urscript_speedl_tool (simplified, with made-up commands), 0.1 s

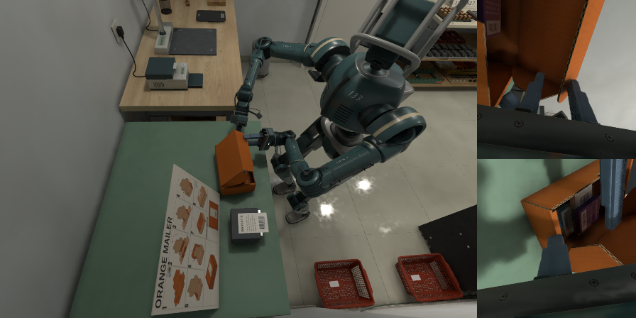R 34 821 643, -15 73 -67, 14 -66 -74, 0. L 69 756 591, -98 -10 -16, 10 -100 2, 35. Base. Camera 901, 4 84 54, 100 -5 0

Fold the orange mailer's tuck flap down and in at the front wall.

right: speedl(in_tool([0.000, 0.000, 0.000, 0.00, 0.00, 0.00]), a=5)
right: rq_move(254)
left: speedl(in_tool([0.000, -0.062, -0.031, 1.17, -0.01, 0.01]), a=5)
left: rq_move(172)
set_base([0.000, 0.000, 0.00])
